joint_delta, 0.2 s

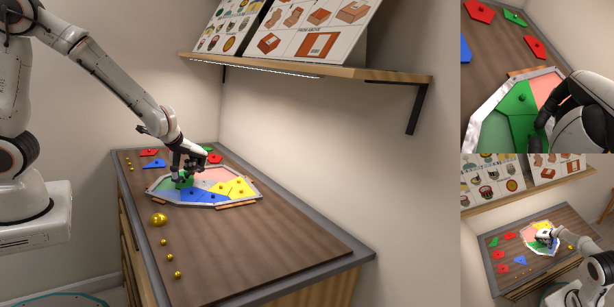R joints 12 5 128 52 34 -100, 565 3 33, 4 2 -100, 87 49 4, 6, tips 24 46 155, 26 81 157, 9 64 89, -15 61 79, -31 59 72. Torso joints 462. Base. Camera 254 -886 482, 46 83 -33, 89 -45 9

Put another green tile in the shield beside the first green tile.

R482483494460519529509t500494500i498510500m500499508r500499502l500499502 B500500500
